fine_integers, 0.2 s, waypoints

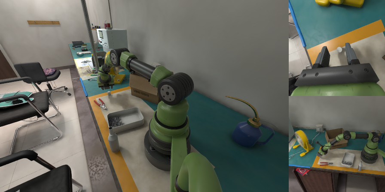R 425 -318 75, 33 -53 -78, -85 -53 0, 46. Camera 21 293 428, 19 -82 -53, -97 -23 0
42506,-31826,7469,23560,-12965,8327,4603

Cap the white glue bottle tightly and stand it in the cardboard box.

42551,-32022,6817,23556,-12980,8332,4603
